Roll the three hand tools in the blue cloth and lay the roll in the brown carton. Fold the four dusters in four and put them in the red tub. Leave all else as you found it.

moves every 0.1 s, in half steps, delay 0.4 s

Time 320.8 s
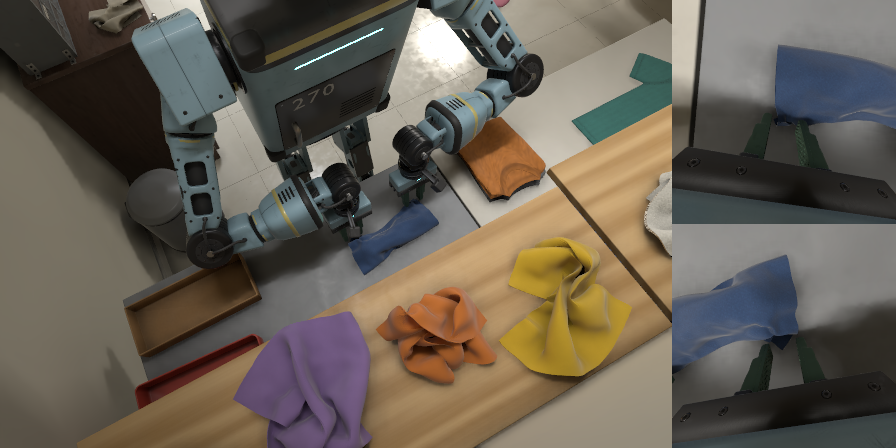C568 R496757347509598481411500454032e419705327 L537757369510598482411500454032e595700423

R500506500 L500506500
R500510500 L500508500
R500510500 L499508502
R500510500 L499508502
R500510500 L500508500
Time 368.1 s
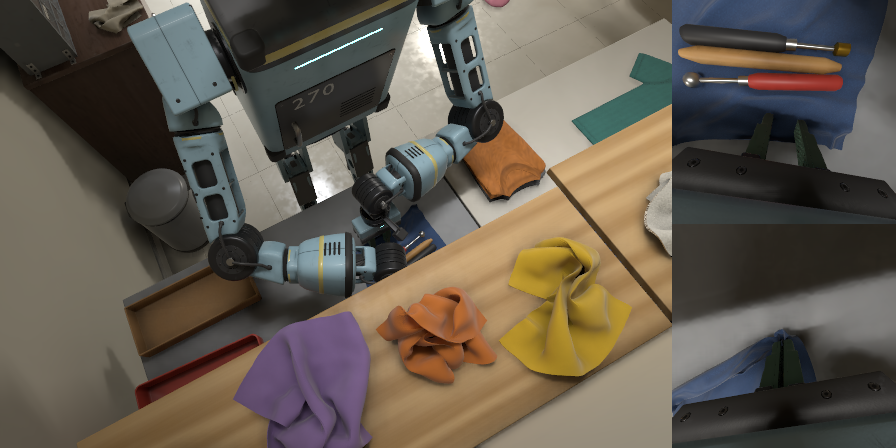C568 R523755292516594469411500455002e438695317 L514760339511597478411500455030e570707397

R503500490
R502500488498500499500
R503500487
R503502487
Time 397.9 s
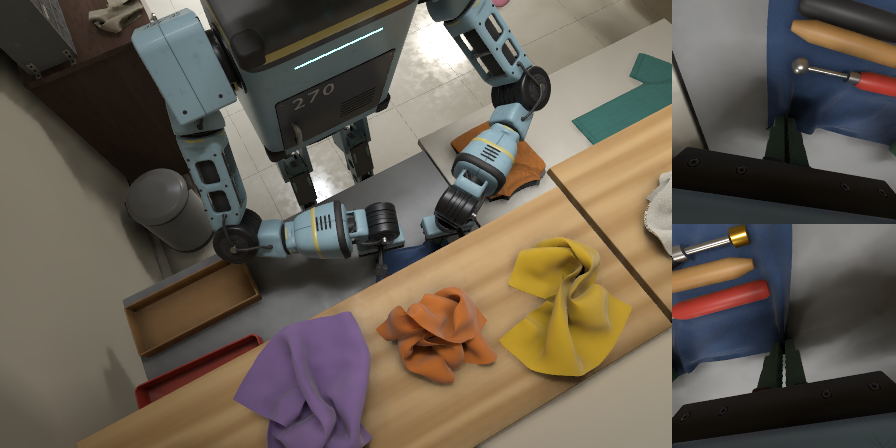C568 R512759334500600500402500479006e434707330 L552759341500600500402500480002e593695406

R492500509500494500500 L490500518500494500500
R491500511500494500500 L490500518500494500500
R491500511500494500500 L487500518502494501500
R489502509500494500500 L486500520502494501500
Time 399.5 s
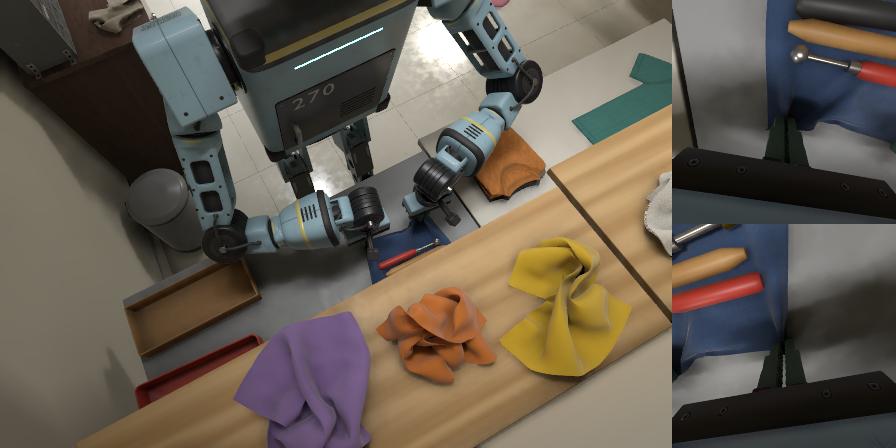C568 R503759343500600500407500462006e427709331 L542759358500600500407500462002e593700416

R488500514500496500500 L488500521502494501500
R490500515502496501505 L488500521
R490500515502496501500 L486500520500498500500
R490500515 L487500518500496500500
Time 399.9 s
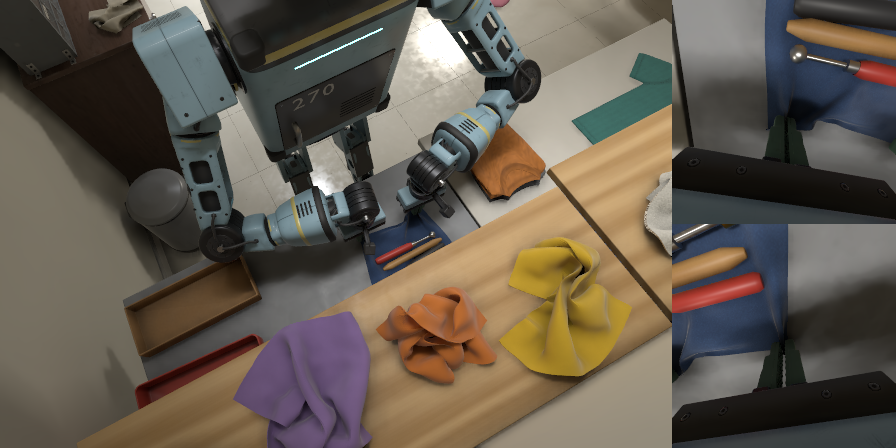C568 R501760346500600500409500459005e425709331 L538759363500600499409500459002e593701418

R489500517500498500500 L487500518
R489500517500498500500 L487500518500498500500
R488500514500498500500e493498496 L489500517
R490502512 L490500515
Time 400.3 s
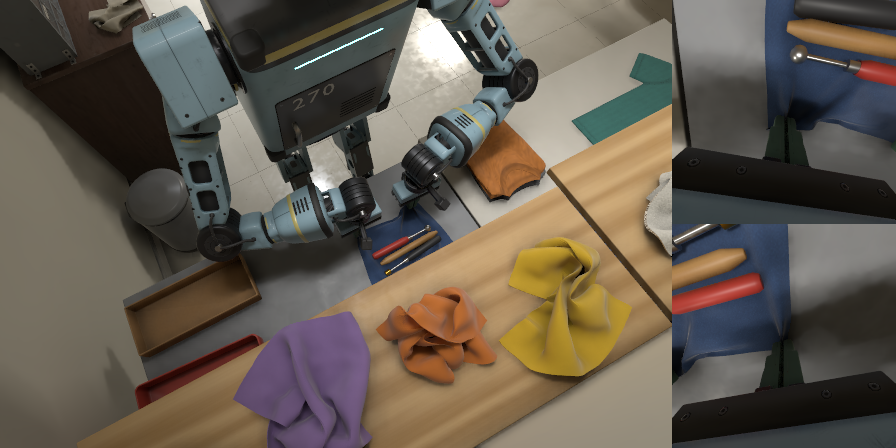C568 R499759349500600500410500456002e424710332 L536759367500600500410499456002e592702420

R491500514 L490500515
R490500515 L490500515
R491500514 L490500515
R491500514 L491500514
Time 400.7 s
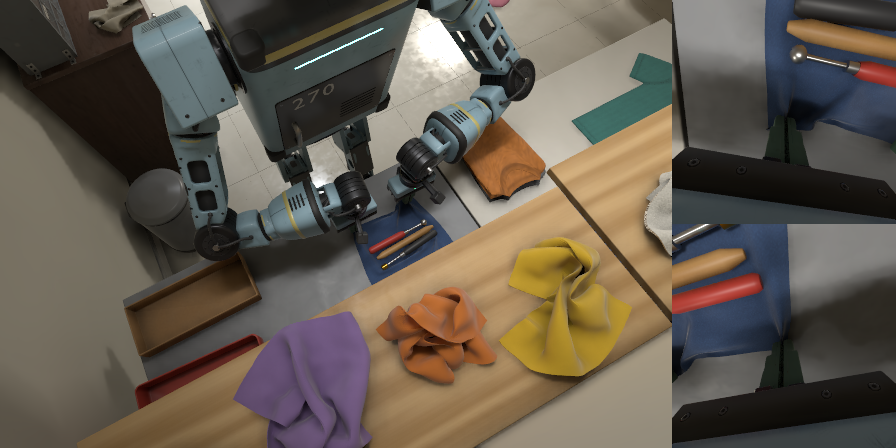C568 R497759352500600500411500455002e422710333 L533759371500600500411499455002e591703422

R493500512 L493500512
R493500512 L491500511
R491500511 L492500509
R492500509 L492500509
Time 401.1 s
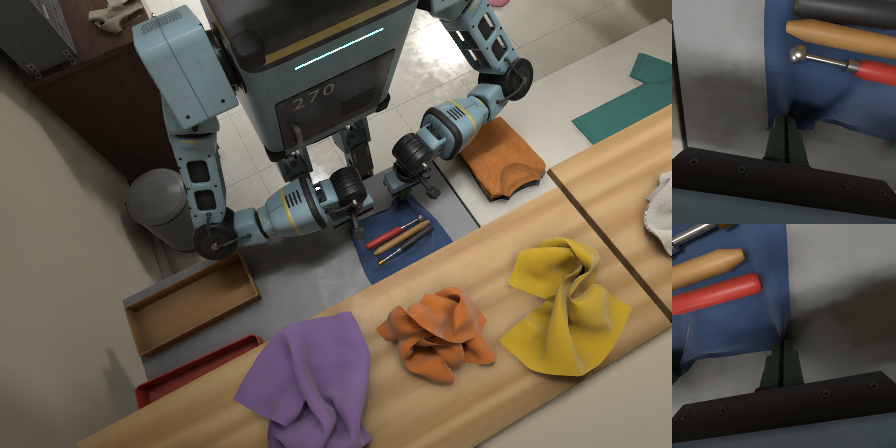C568 R495760355500600500411500455002e420710334 L531759374499600500411499455002e591704424

R494500508 L495500509
R496500507 L495500509
R496500507 L495500506
R495500506 L496500505
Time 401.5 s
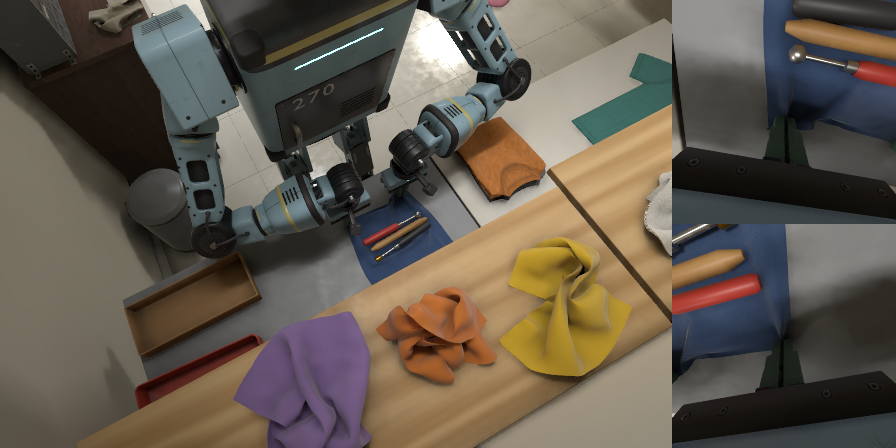C568 R493759358500600500411500455002e419711335 L529759376500600500411500455002e590705425

L496500505
R499502502
R499500502
R499500502
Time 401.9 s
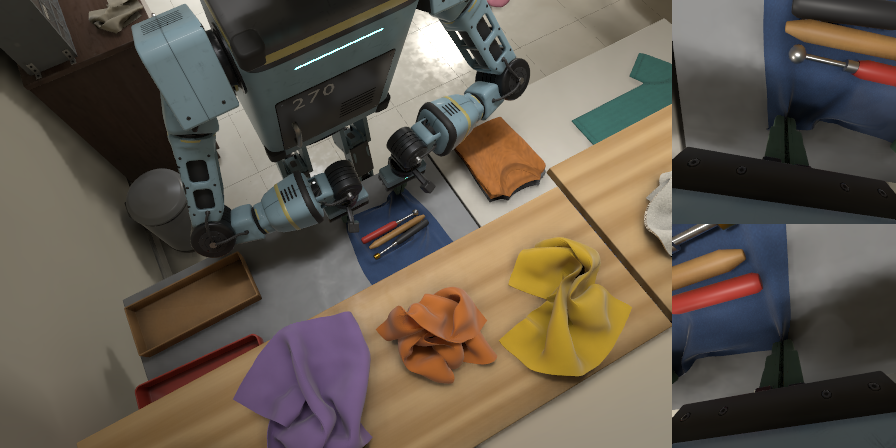C568 R492759360500600500411500455002e418711335 L528759378500600500411499455002e590705426

hold
hold
R501492498502500501500 L501492498502500501500
R504484498506500502500 L503484497506500502500
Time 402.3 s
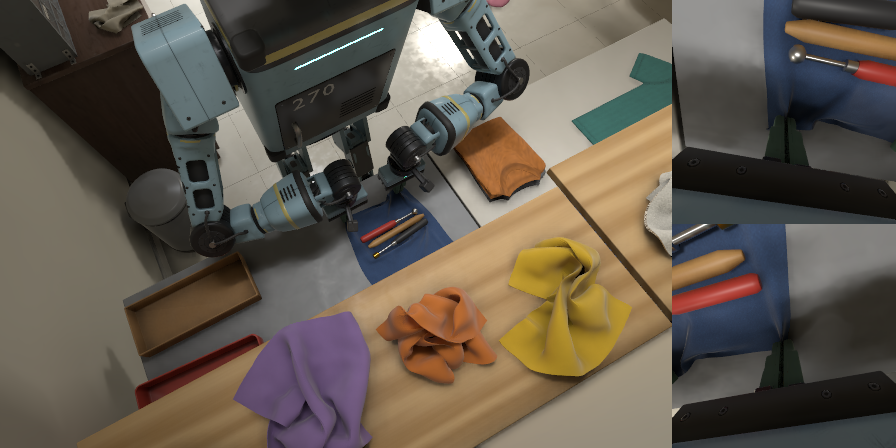C568 R491759360500600500411500455002e418711336 L528759379500600500411500455002e589706426

R505480497506500502500 L505482494506498502500
R505482497506500502500 L504482493506498502500
R507482495506500502500 L504484493507500504500e507490485
R505484494507500504500 L505484494507500504500
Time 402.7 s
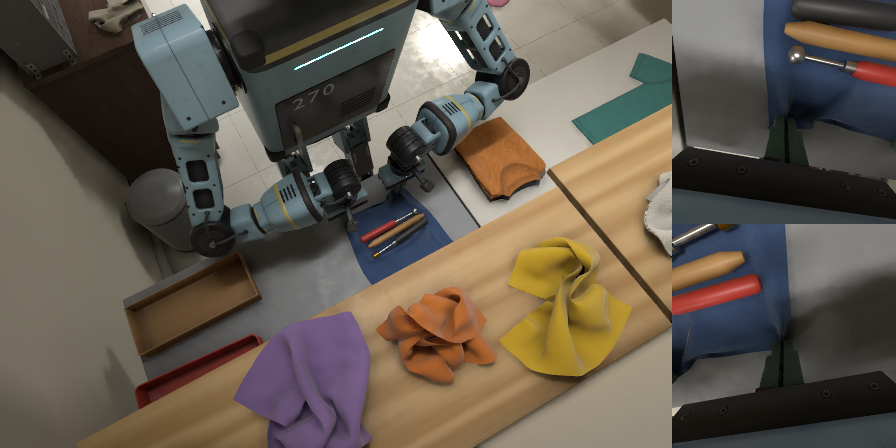C568 R491759360499600501411500455002e418711335 L528758378499600500411499455002e590706426

R505484494509500505500 L506484492507500504500
R505484494509500505500 L506484492509500505500
R506484492509500505500e514490483 L505484491509500505500
R508484491509500505500e515484476 L506484490509500505500
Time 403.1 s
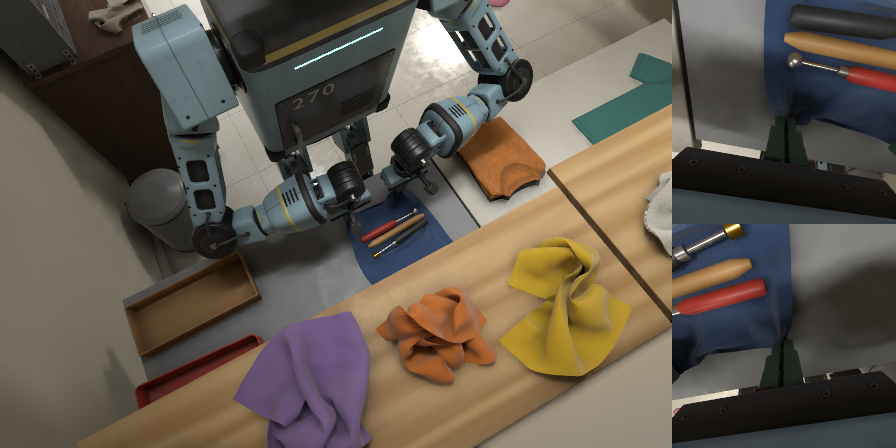C568 R492754359497600506411500455002e420711334 L529754377497600506411499455002e590704423

R507484488509500505500e515484476 L506486490510500503500
R507486488509500505500e514484478 L506486490510500503500
R508488491509500505500e514484480 L505488488509500505500
R509488489509500505500e514484480 L506488487509500505500
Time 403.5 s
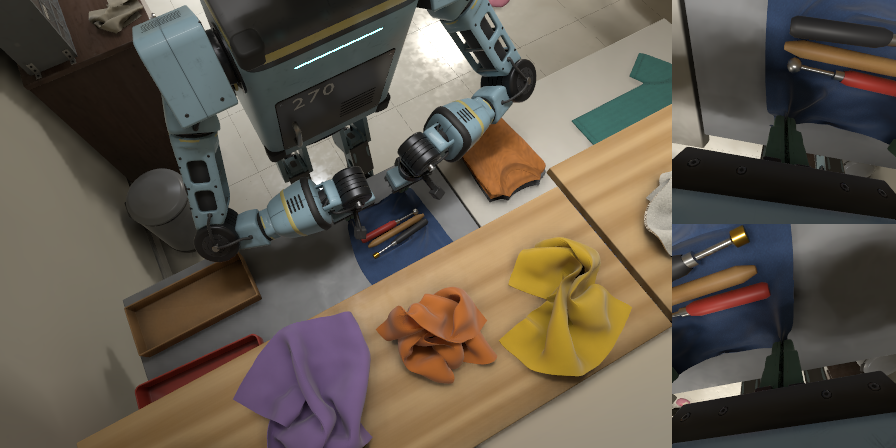C568 R494751357494599513411500455002e423709332 L530750375493599512411499455002e591703420

R507492488509500505500e514484480 L507492488509500505500e504490483
R507494488510500503500e513484482 L507494488510500506500e508486481
R509492486512500505500e513484482 L507492488510500506500e508484478
R509492486510500506500e514484483 L509492486510500503500e508482478
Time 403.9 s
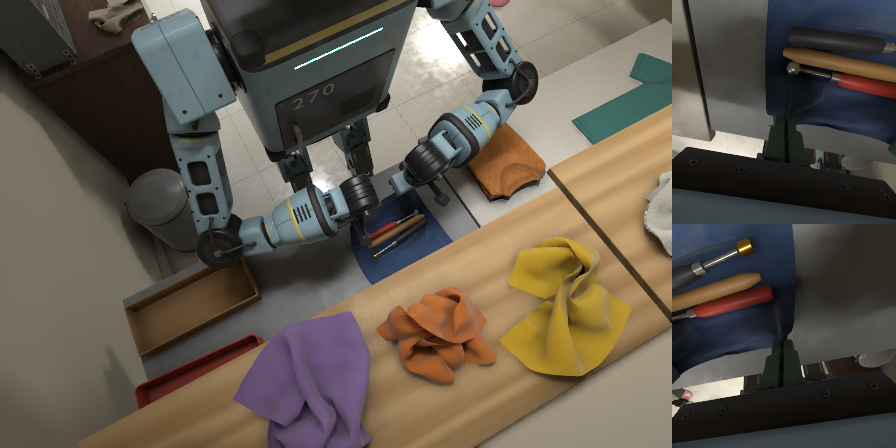C568 R495748355490598520411500455002e426706327 L531747373490598519411500455002e591701417

R510494485509500505500e516482484 L509494486510500503500e506484477
R510494485509500505500e514482483 L507494485510500506500e505484478
R509496486512500505500e514484483 L507496485510500506500e505484478
R510494485512500505500e514482486 L509496484510500506500e504484480
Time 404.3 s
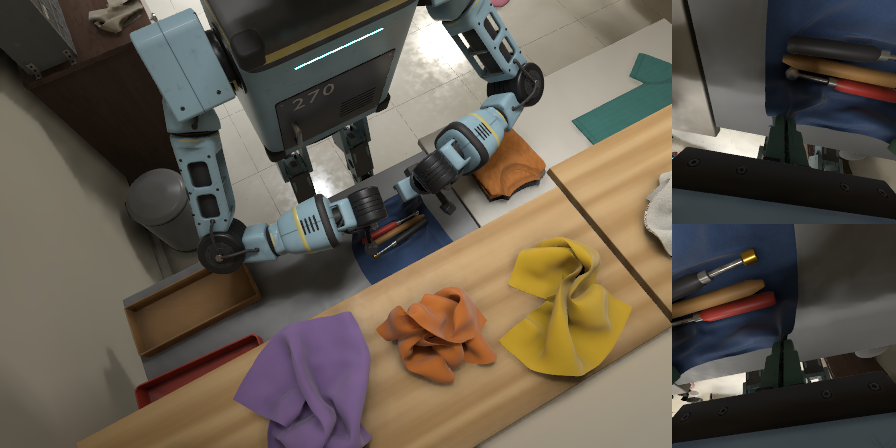C568 R497746353487596526411500455002e429702323 L533746370486596526411499455002e593699413

R509496484510500506500e516482487 L509496484510500506500
R510496485510500506500e516484487 L509496484509500505500
R509498486509500505500e515490492 L509498486509500505500e499492483
R509500486509500505500e514494496 L509498486510500503500e501488480
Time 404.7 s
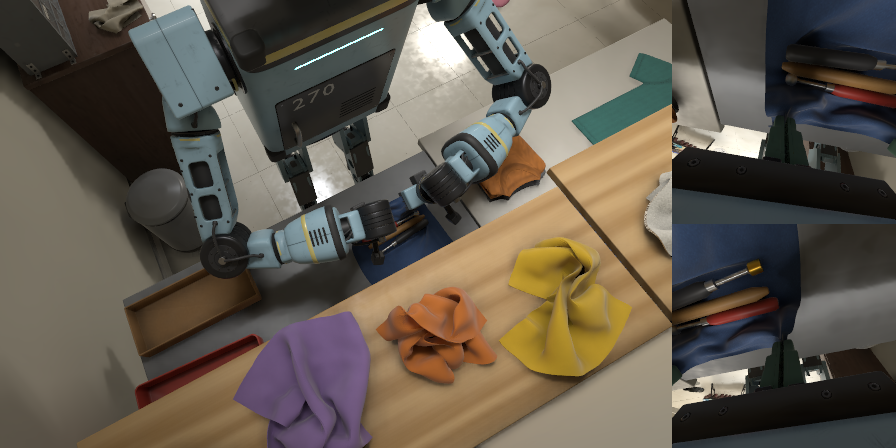C568 R499745349483592535411500455002e432698319 L535744367482592535411500455002e594695408

R510502485510500503500e514492496 L509500484509500505500e500486479
R509504484509500505500e515488494 L507506485509500505500e498488480
R507504485507500504500e516486493 L510506485509500505500
R509506486507500504500e516488493 L509506486509498505500
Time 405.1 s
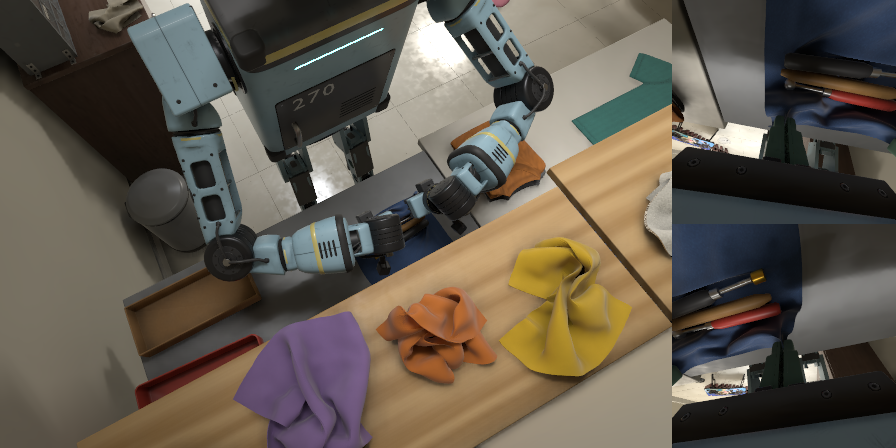C568 R501744346479588542411500455002e436695317 L537743363479588541411499455002e594693404

R509508486509500505500e518492497 L507506485507498504500
R509508486509500505500 L507506485507500504500
R509506484507500504500 L507506485510500503500
R507508485507500504500 L506510487510500503500e491492477
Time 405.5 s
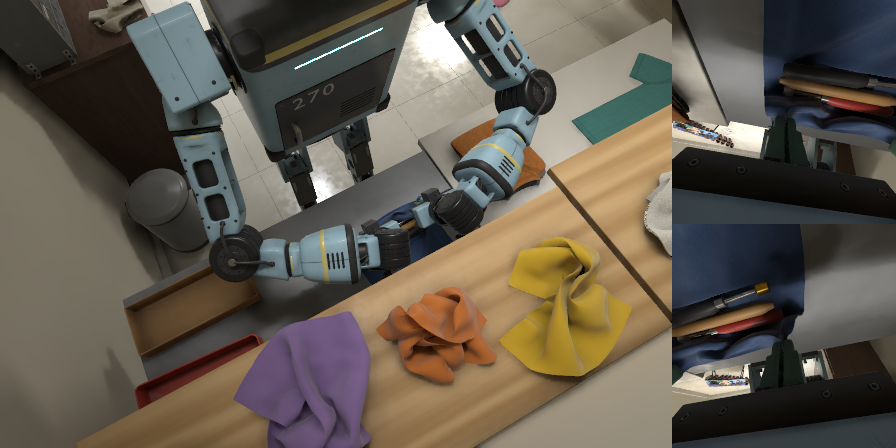C568 R503745343476585548411500455002e439693316 L539744360475584548411499455002e593691399

R507508485509500505500 L509510486507500504500e495486478
R507508488507500504500 L509508486507500504500e493488481
R507508488507500504500 L506508487507500504500
R506512487507500504500 L506510487507500504500
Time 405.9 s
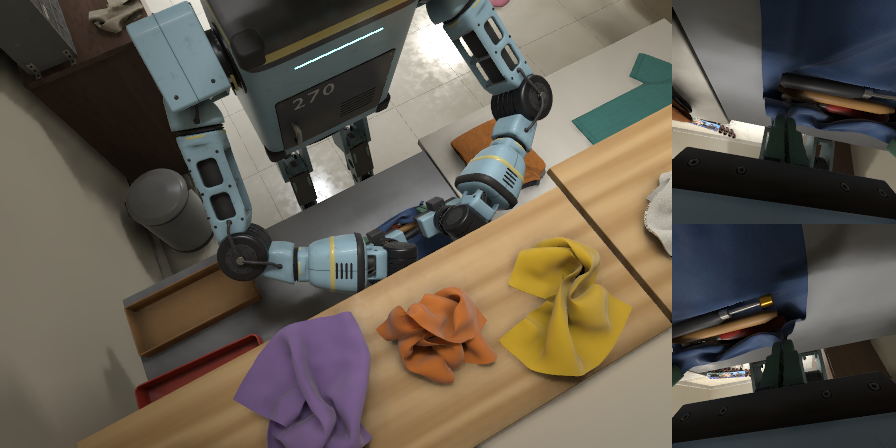C568 R505747339473580553411500455002e443692316 L540746357472580554411500455002e590691396

R507512485507500504500 L506510487507500504500
R506510487506500505500 L509512486507500504500
R506512487506500505500 L506512487507500504500
R505512488506500502500 L506512490506500502500
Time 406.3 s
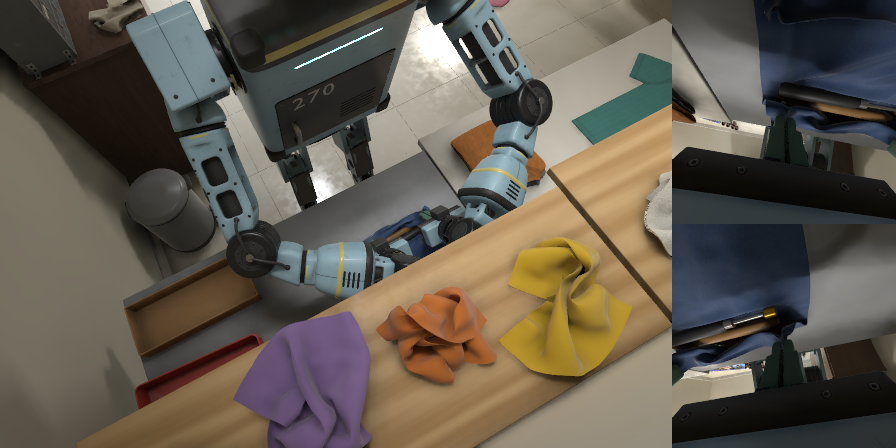C568 R507748337471576559411500455002e448691317 L542748354470576558411500455002e588689391

R504506493 L502508494
R501502498
L500500500
hold
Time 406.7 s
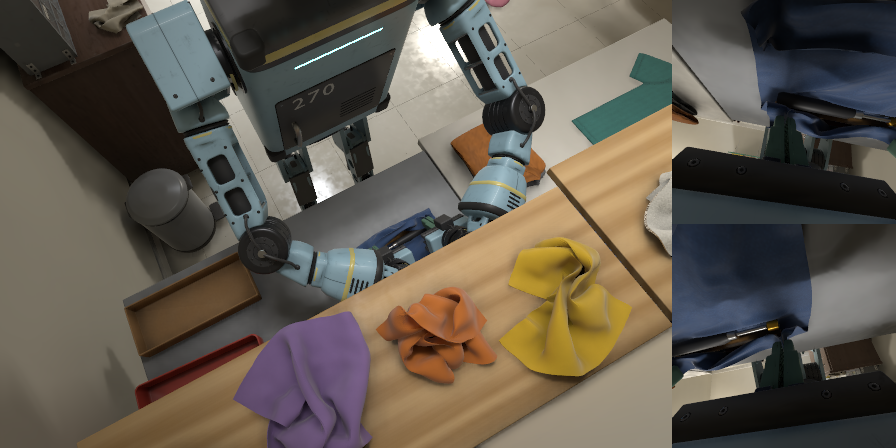C568 R508751334468572562411500455002e453691318 L543750351468572562411500455002e584689387

R500500500501502498500 L500500500499498502500
R500498500503510490500 L500498500494492508500
R499498502505518481500 L499498502487484513500
R497498500506520477500 L499496502482480516500
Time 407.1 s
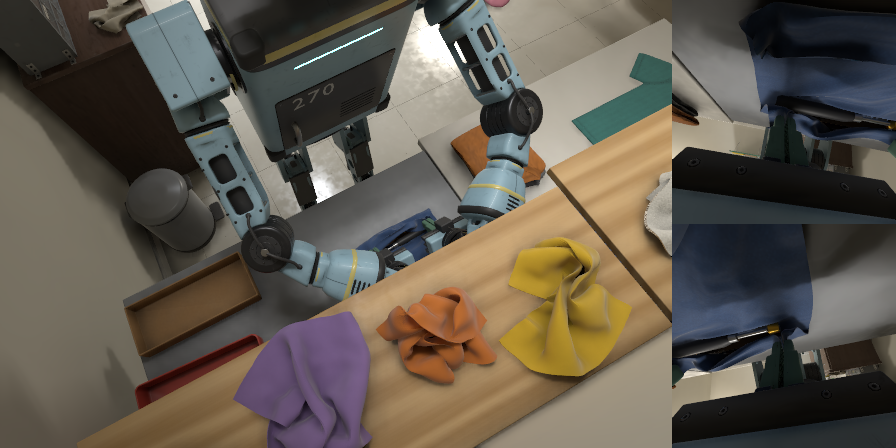C568 R509752333468571563411500455002e455691319 L543751350468571563411500455002e583689386

R499496502506522477500 L499496502482480516500
R500496503506522477500 L502496501482480516500
R500498500506522477500 L500498500483480514500
R500498500507526482500 L498498499487478513500
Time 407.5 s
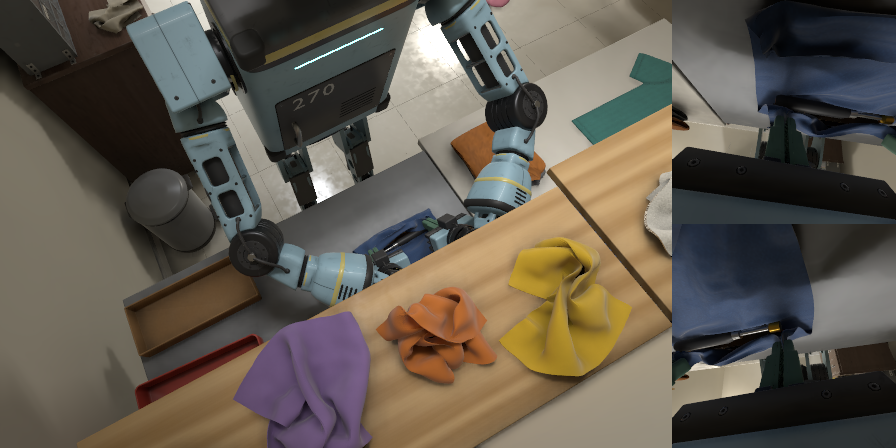C568 R508751333481572567408510463002e449692318 L543751350459573555415491448002e586690390

R502496501506528487500 L497498500491476511500
R500498503506530492500 L499498502496472507500
R499500502507530495500 L499498502500468506500
R499500502507532498500 L500500500502468507500
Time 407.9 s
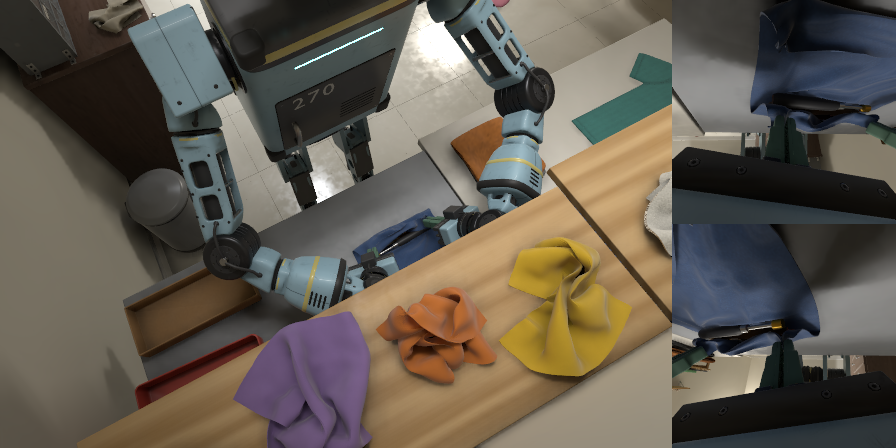C568 R508751333505570572406528480002e435696318 L543750350444574537426474438002e593692402

R500498500507534498500 L500500500502468507500e515500538
R502498501507532498500 L500498500502468504500
R502500501507532498500e458506512 L498498499502468504500
R502500501509530502500 L497500500505470504500
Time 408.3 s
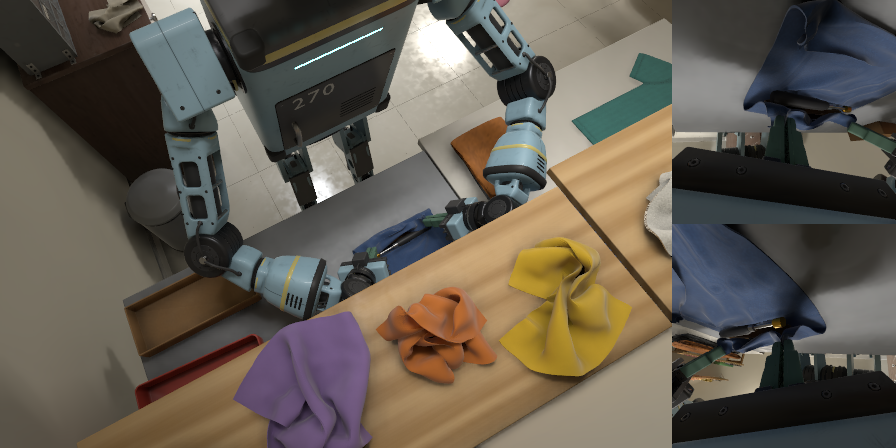C568 R508750333525566571406533503002e424700320 L543750351433571522442469424002e597694411

R503500500510528506500 L498500499509472502500
R503500500512528510500 L500500497514472502500
R500502500513526513500 L500502497517472501500
R501502498513524516500 L498502499517472501500
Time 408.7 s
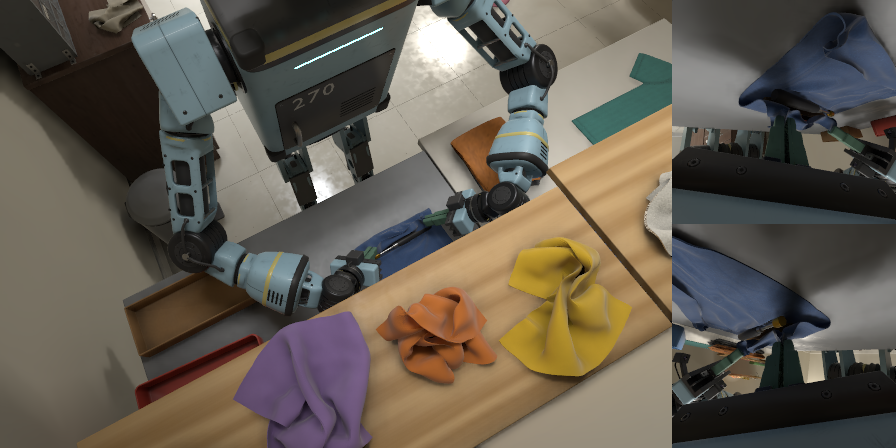C568 R509750334543562566410532528002e415702324 L543749350427568506464469412002e600694419

R503500500513524516500 L500500500518472500500
R502500501514526514500 L501500498518474500500
R501502498514526514500 L500502497517474501500
R500502497513524516500 L498502499519474503500
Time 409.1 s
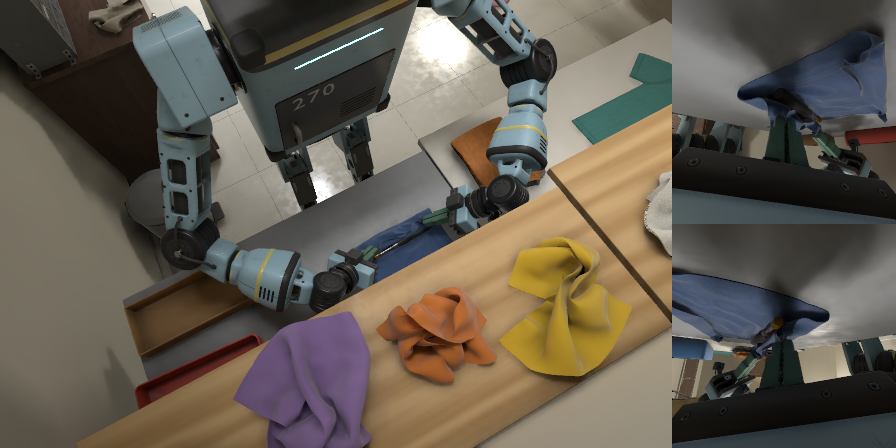C568 R509750334550560563414523547002e410703326 L543749350426567499481477404002e601694424

R501502498514524517500 L500502500520474501500
R500502500517522517500 L501502498523474501500
R501502498517520517500 L500502500524476502500
R501502498517520517500 L500502497522478502500
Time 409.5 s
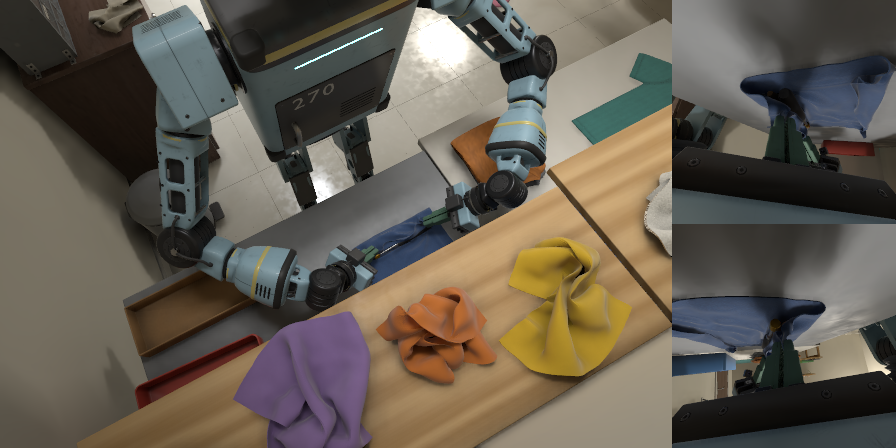C568 R509750333555560558425505566002e408703327 L543750350426567492504493400002e601694427

R503502500516522518500 L500502497522478502500
R501502498517522520500 L500502497523476504500
R501502498519520518500 L501500496523476501500
R503500497517520517500 L503502497523476501500
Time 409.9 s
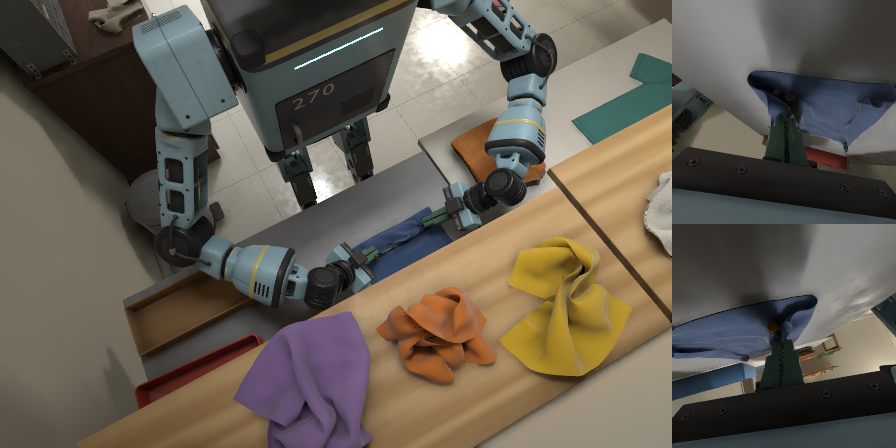C568 R510751333556560557437487577002e407703327 L543750349427567490523510403002e602694428

R503500497517520517500 L501502498523478504500
R501502498519520518500 L501502498523478504500e504494495
R501502498519520518500 L500500497523478504500
R500502497519520518500 L501502498523478504500
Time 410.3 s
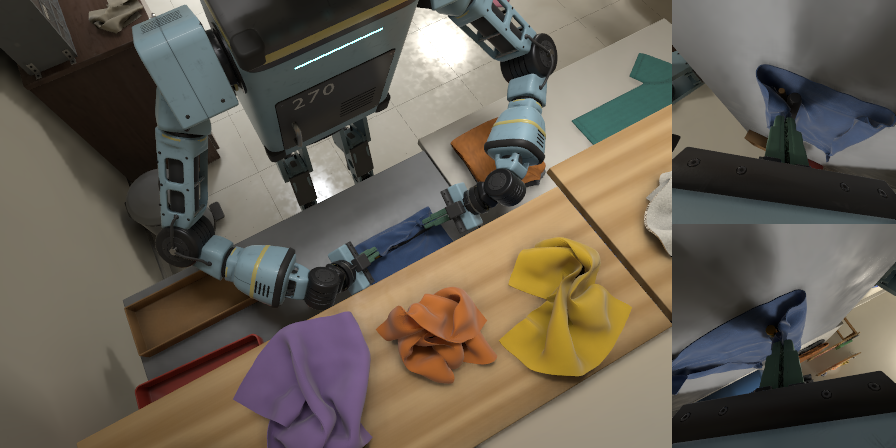C568 R510751333557560556451470582002e407703327 L543750349427568489537525411002e602694428

R500502497519520518500 L501502498523478504500
R501502498519520518500 L503502497524476502500
R503500497517520517500e501494493 L503502497524476502500
R503502497517520517500 L500502497523478504500
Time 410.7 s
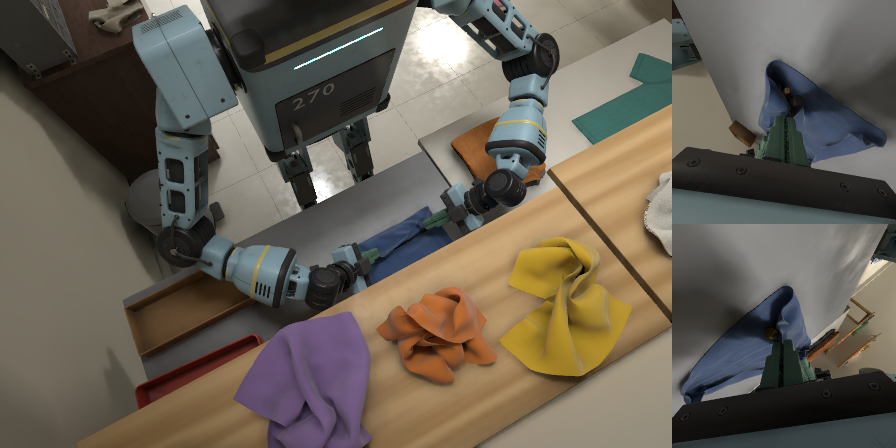C568 R510751332557561556472451582002e407703327 L543751348428568489552543426002e602693427

R501502496517518517500 L500500497522480505500
R500502500511512512500 L501500498514488502500
hold
L500500500500500500500
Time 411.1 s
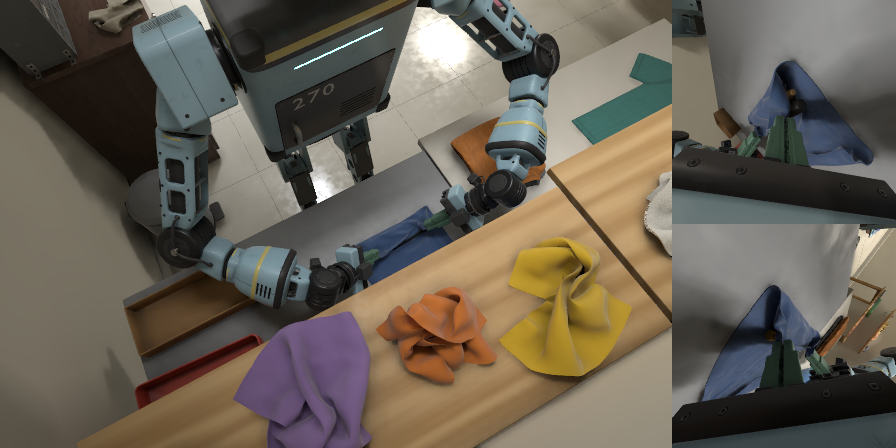C568 R511752332557561555492437577002e408703327 L544751348428568488562556446002e602693427

R500500500
hold
R504500495497498500500 L503502497498502496500
R506502492493494502500 L508502494498504493500
